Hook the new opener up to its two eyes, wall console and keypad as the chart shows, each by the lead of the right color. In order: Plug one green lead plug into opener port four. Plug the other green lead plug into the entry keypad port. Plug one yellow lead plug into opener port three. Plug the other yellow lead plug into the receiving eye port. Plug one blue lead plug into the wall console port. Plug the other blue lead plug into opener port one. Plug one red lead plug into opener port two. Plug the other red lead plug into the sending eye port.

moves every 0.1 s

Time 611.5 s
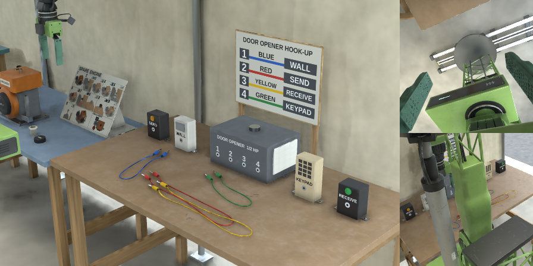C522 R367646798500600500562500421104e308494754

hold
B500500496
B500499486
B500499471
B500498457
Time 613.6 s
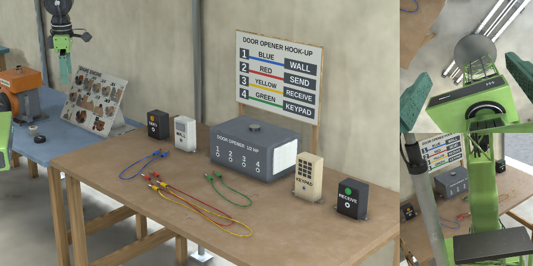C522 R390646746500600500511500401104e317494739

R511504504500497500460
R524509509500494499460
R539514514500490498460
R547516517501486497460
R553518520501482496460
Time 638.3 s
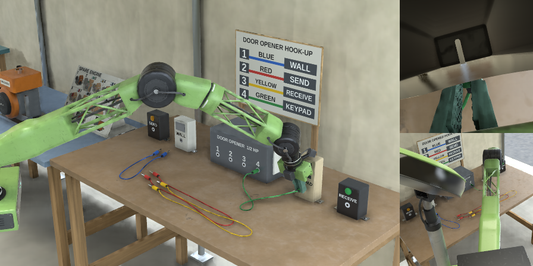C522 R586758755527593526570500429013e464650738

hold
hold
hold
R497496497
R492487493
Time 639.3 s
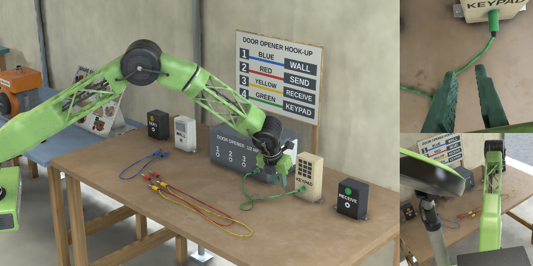C522 R562749751521593531583500445025e453630734

R440499518500478501500
R440501520500476501500
R439501522500475501500
R439500522500473501500
R440501521500472501500
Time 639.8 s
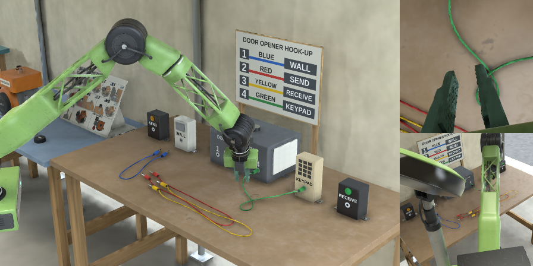C522 R530749761506593537599499487025e442614737

R440501520500472501500
R440501520500473501500
R439500520500473501500
R440500520500474501500
R440501519500475501500
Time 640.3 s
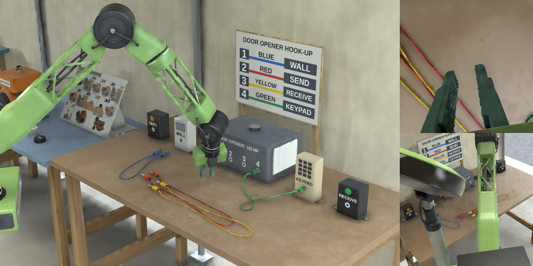C522 R498749771488593535594499535025e432603743

R440501519500477501500
R442501518500480501500
R446500518500483501500
R454500515500487501500
R464500512500491501500
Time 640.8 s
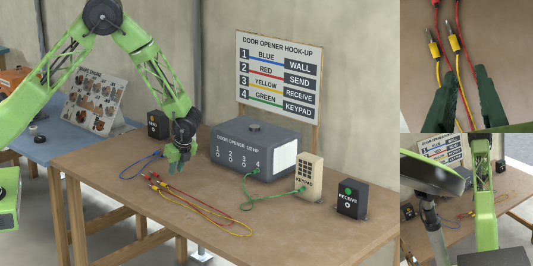C522 R470749779477593530579499562025e422594751

R476500508500494501500
R490501504
hold
hold
hold
hold
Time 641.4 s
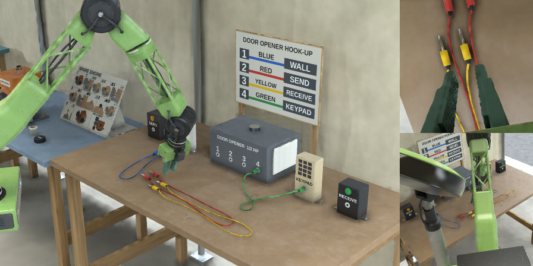C522 R466750780476593529576500564025e421593753

R496507505
R493515509500498500500
R491523512499497500500
R490527511499497500500
R492527509500497500500
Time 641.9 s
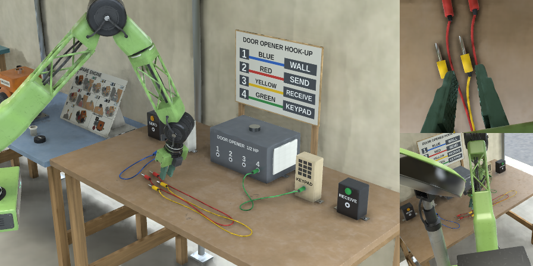C522 R462758785475593527574501567025e425597758

R495523506
R497518503
R499512501
R500506500
hold
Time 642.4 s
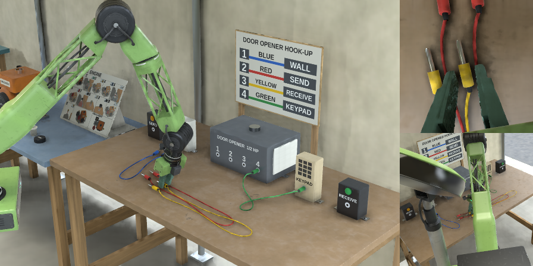C522 R460767786474593527573500568024e430603760

R500501500500500500476
hold
hold
R499501500
hold
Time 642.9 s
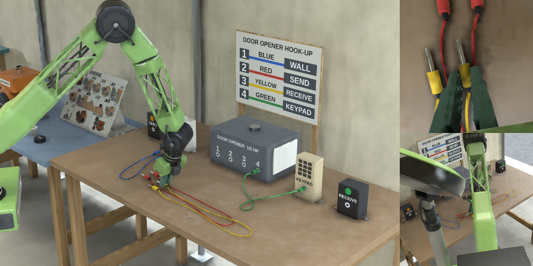C522 R460767786474593528573500568013e430603760

hold
hold
hold
R501488500
R505476501500502500500
R519469503500511500500
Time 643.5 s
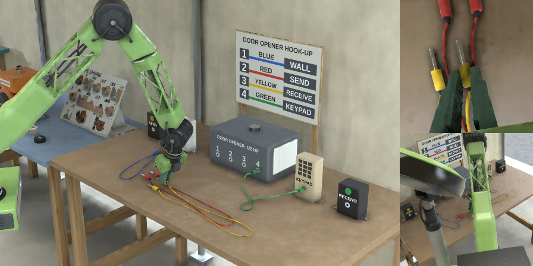C522 R461763786474593527573500568012e427599760

R536473505500521500500
R543484505500528500500
R545494506500531500500
R544500506500531499500
R541502505500531499500
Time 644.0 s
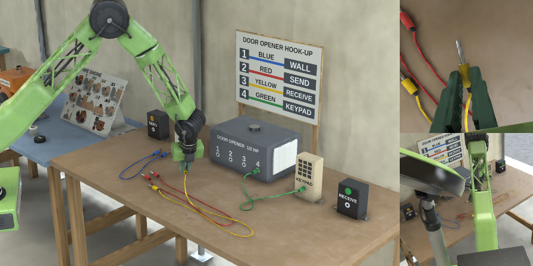C522 R480754789488593535595501530012e426599757

R539502503500532499500
R539502503500532499500
R539502503500532499500
R540503503500531499500
R543503503500531499500
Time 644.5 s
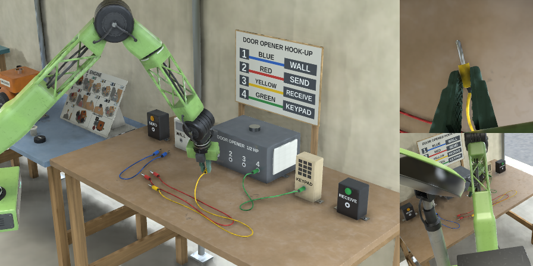C522 R501755792510593536596501472012e430602758

R545503505500531499500
R545503508500527499500
R543504511500522499500
R534504513500514499500
R524503514
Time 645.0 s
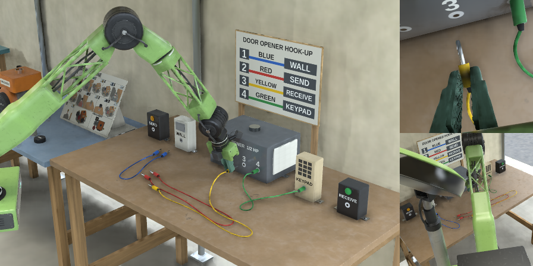C522 R524757796525593528572501431012e436610764

R512501509
R505501503
hold
R500500500
hold
hold
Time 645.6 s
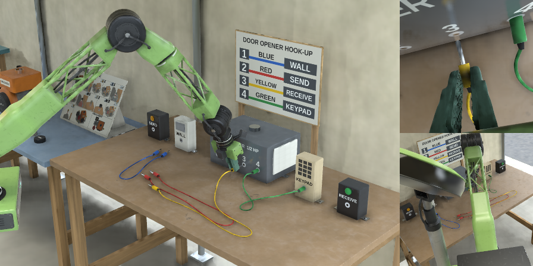C522 R529757799527593527571500430012e437612766

R500500501
R501500502500501500500
R503500503
R504500503
R504500504
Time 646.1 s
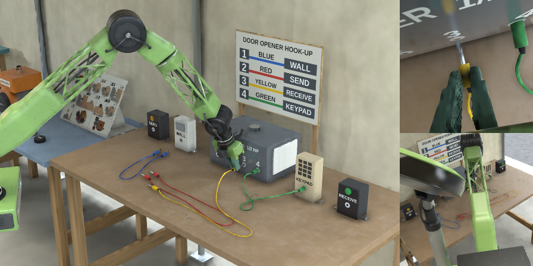C522 R530757800527593527570500429012e437613767

R504500504
R504500504
R504500504
R504500505
R504500504
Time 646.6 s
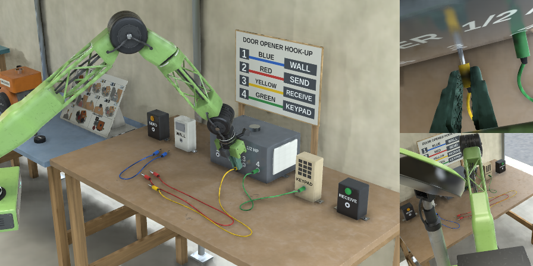C522 R532757802527593526570500429012e438614768

R504500505
R505500505
R506500506
R505500505
R506501506
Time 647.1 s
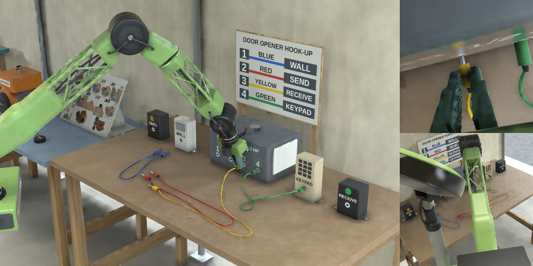C522 R534757804526593526570500429012e439615769

R507501507
R508501507
R506500506
R506500506
hold
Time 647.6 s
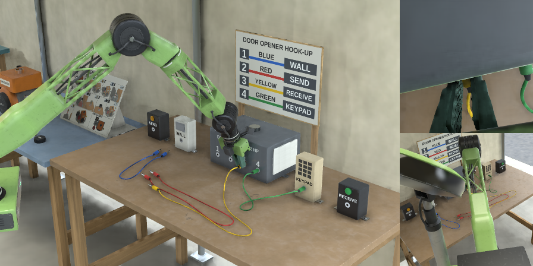C522 R535757806526593526570500429012e440616770

hold
R503501502
R501501501
R500500500
R499500500
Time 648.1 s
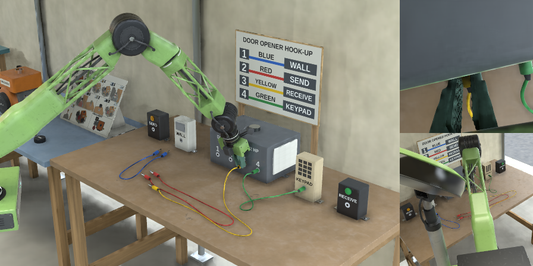C522 R535757806527593526570500429012e440616770

hold
R499500500
hold
hold
R500500500500500500500
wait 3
R500500500500500500512
hold
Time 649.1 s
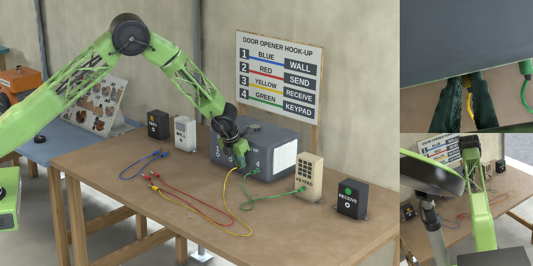C522 R535757806527592527570500429019e440616770

hold
hold
R498496498
R492488493500499500500
R482481487500496500500
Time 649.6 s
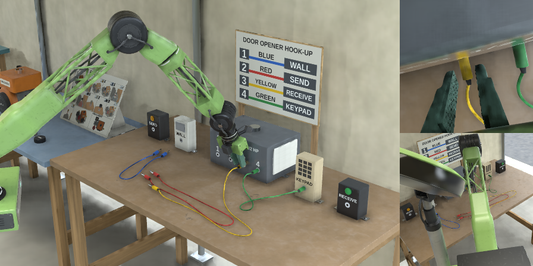C522 R533754804527592527571500430024e438614769

R470480480500488501500
R461484478500481501500
R456491479500476500500
R454497483500473500500
R454500485500471501500
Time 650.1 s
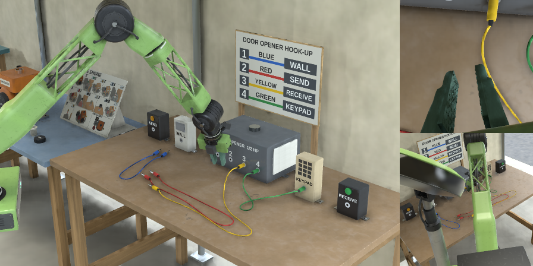C522 R512748793515592535593499462024e429602759

R455500487500470501500
R456501488500470501500
R456501488500470501500
R455502487499469501500
R455502487499469501500
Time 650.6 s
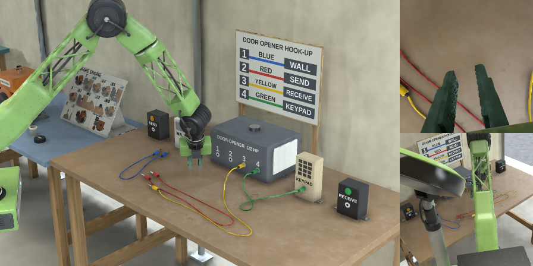C522 R488749786494593537599499517024e425597754

R454502486500470501500
R452502485500470501500
R449502484500472501500
R450501484500475501500
R459501486500481501500
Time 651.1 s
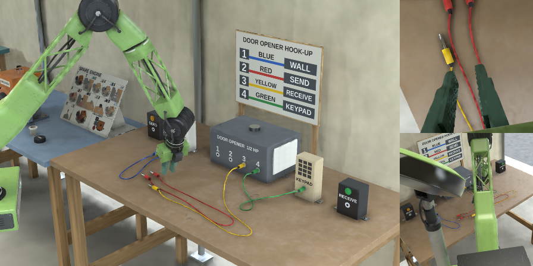C522 R463749777477593530578499562024e419591751

R470501490499488501500
R484501495499494501500
hold
hold
R500501500500500500500
hold
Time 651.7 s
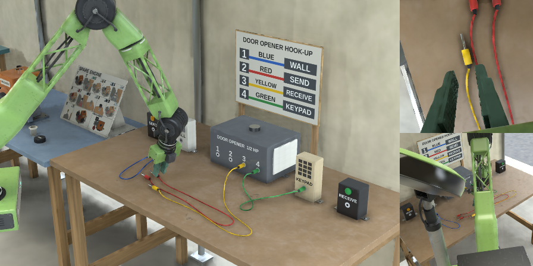C522 R457749775474593527573500568024e417590751

hold
R497508503
R494517506
R493524508
R493527507
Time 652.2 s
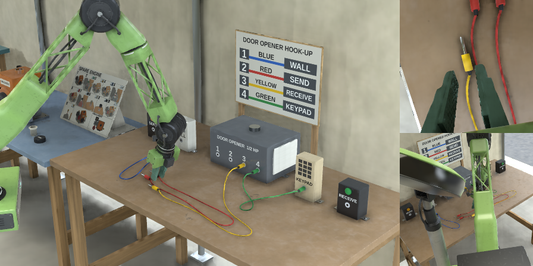C522 R455756777474593527573500568024e421593753

R495526506
R496523504
R497516502
R499511501
R500506501
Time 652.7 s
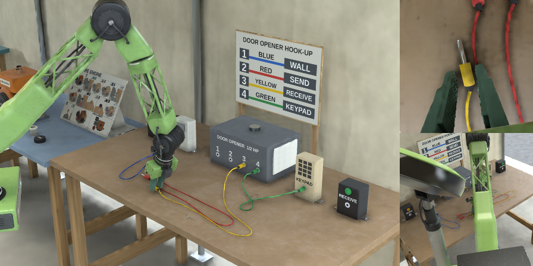C522 R453766779474593527573500568024e428600756

hold
R500502500500500500476
hold
hold
hold
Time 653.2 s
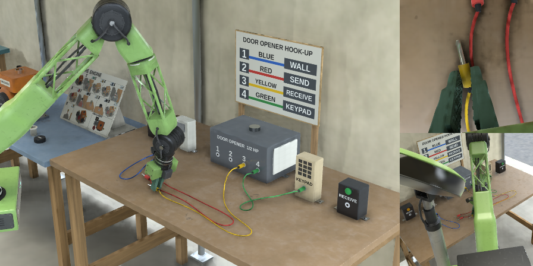C522 R453767779474593528573500568013e428600756

R500500500
hold
hold
hold
R501488500
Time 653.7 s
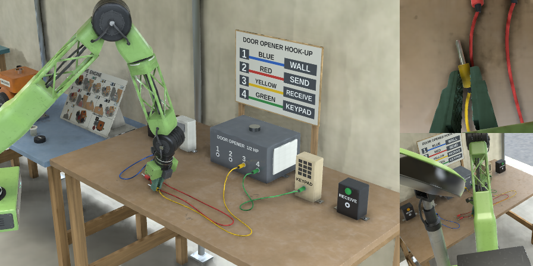C522 R453767779474593528573500568012e428600756

R505476499500502500500
R518469495499510499500
R533472490498520499500
R542481488498527499500
R544491487497529498500
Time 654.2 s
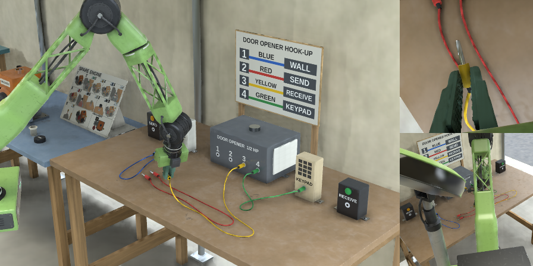C522 R468754775485594531591501542012e421593750

R545498487497530498500
R544499487497531499500
R545501486497531499500
R546502485497529499500
R540501487497522499500
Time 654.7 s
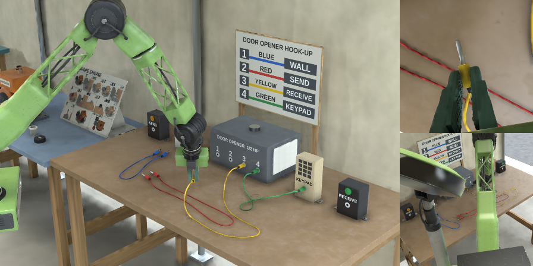C522 R492753768503596529599501489012e425596746

R532501490498514500500
R517500494499507500500
R506500497
hold
hold
hold
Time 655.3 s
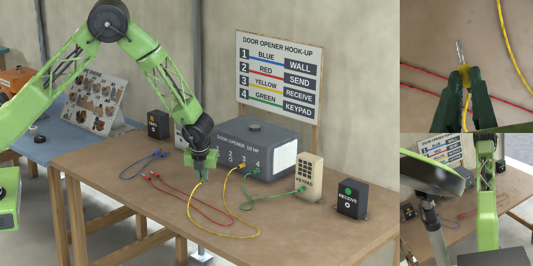C522 R498753766505596527598500480012e428599745

B503495501
B508487501
B514477502
R500501500 B519469502
B524461503
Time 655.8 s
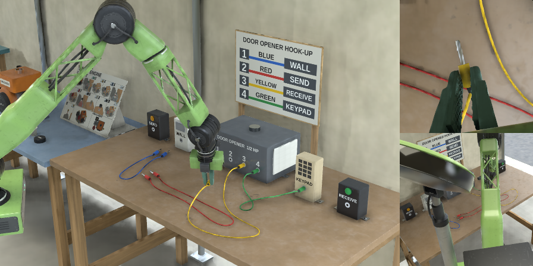C522 R505753760505596527598500480012e435599739

B528454504
B531448504
B533445504
B534443505
B534442505
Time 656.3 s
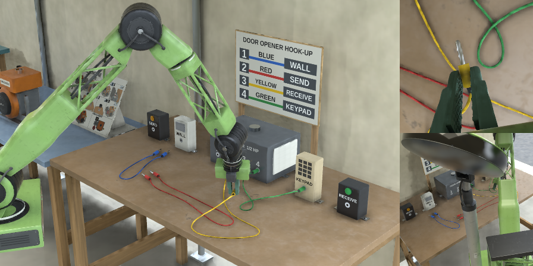C522 R525753743505596528598500481012e457599718

B534442505
B533444504
B530448504
B526454504
B522461503
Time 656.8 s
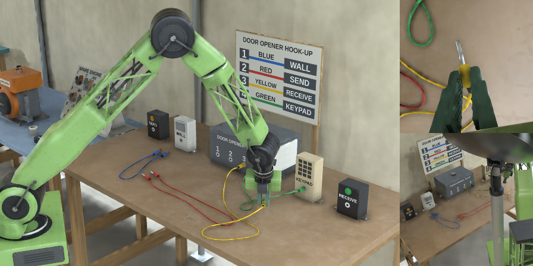C522 R551754720504596528599500483012e481599696

B518469503
B513477502
B507486501
hold
hold
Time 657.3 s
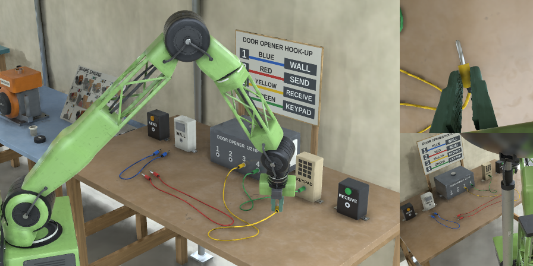C522 R559754713504596528599500484012e490599688

hold
hold
hold
R511501499500503500500
R523502499501506500500
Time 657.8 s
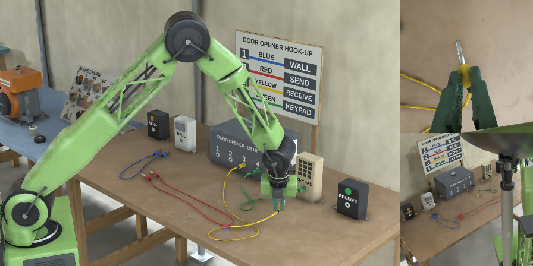C522 R562754713505596528598500481012e490599688

R536503498502511499500
R545502497503516498500
R553503497503521498500
R557504497504525498500
R558504498504526497500
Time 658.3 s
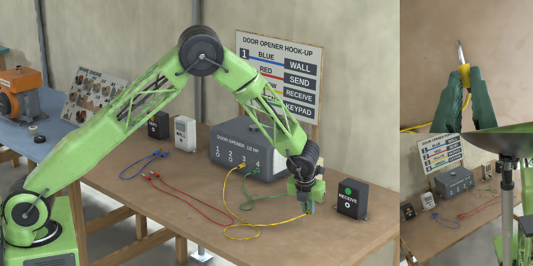C522 R585755712515594529588501452012e499609687

R557504500503524497500
R551504505502518497500
R542503509501511497500
R529503511501506498500
R517503511
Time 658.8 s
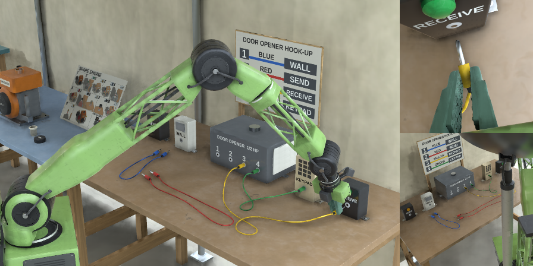C522 R610758716526593527571500429012e508620690

R508501507
hold
hold
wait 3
R501500501
R502500502
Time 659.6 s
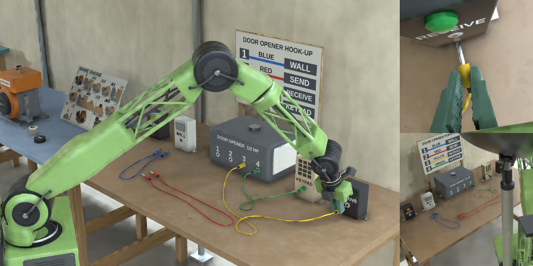C522 R611758717527593527571500429012e509622691

R503500503
R503500503
R504500504
R504500504
R504500504499499500500
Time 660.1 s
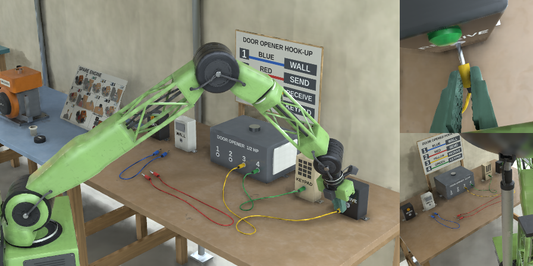C522 R613758719527593527571500429012e510623692

R505500504
R505500505500500500500
R504500504
R505500505
R506501505
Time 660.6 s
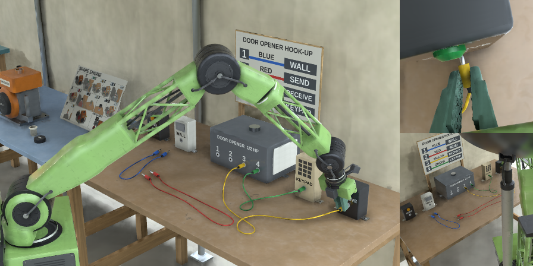C522 R615757721526593526571500430012e510624693

R505501505
R506500505
R507500506
R508500507
R508500507
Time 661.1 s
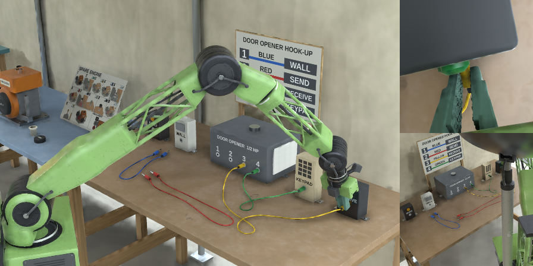C522 R617758722526593526571500430012e511626695

R508500506
R507500505
R505500504
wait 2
R504500502
R502500501
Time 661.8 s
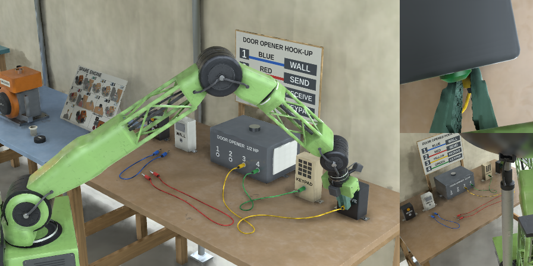C522 R617758723525593526571500430012e512627695

R501500500
R500500499
hold
hold
hold
hold
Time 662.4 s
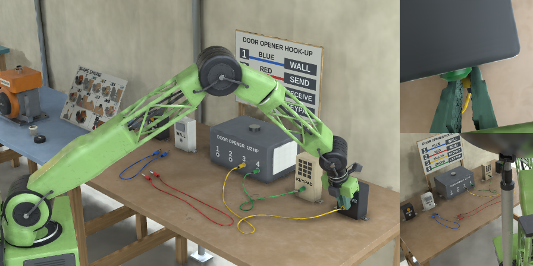C522 R618758723526593526571500430012e512626695

R499500499500500500512
hold
hold
hold
R499498500
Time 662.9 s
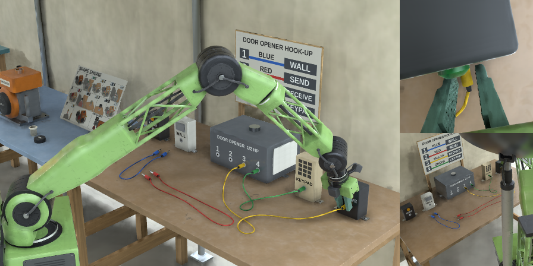C522 R617758723526593526571500429024e511626695

R495491496
R488483490500501500500
R474478484500503500500
R461481482499505501500
R451487487499507502500
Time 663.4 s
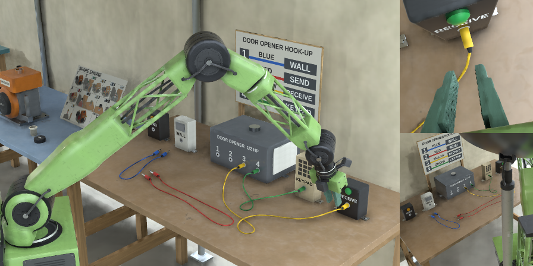C522 R604749716528593524567500426024e503614691

R444494494498508503500
R440498500498510503500
R439499504498511503500
R439500505498511503500
R439501506498510504500
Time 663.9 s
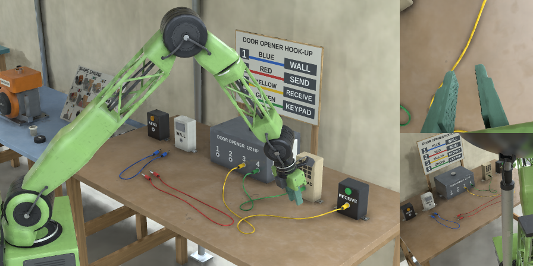C522 R572748716527595516552500414024e487597694

R442501506498509503500
R447501506499508503500
R457500505499505502500
R469500503499503502500
R483501501
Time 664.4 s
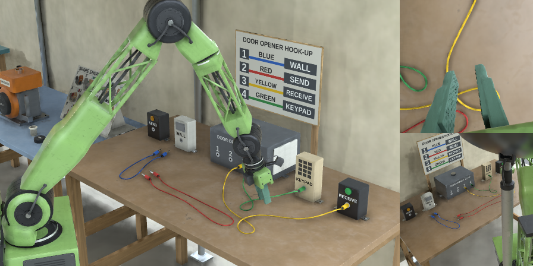C522 R550748718526596511542499409024e476588698

hold
hold
hold
hold
B501499504
B503495512
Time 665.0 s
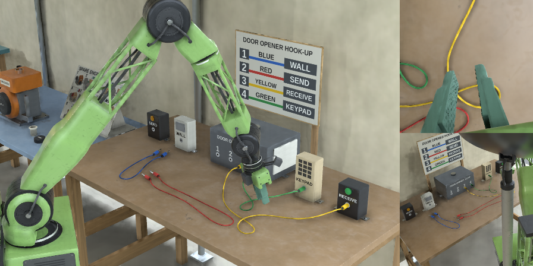C522 R549748718525596512543500410024e476588699

R500500501 B506489521
B508484530
B510480538
B512476546
B513471553
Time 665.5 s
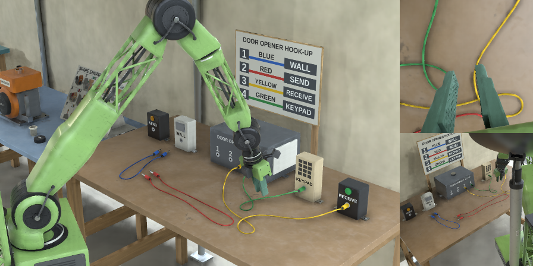C522 R549748735524596514553500415024e478588706

B514466560
B514461566
B513457571
B512453575
B510449578
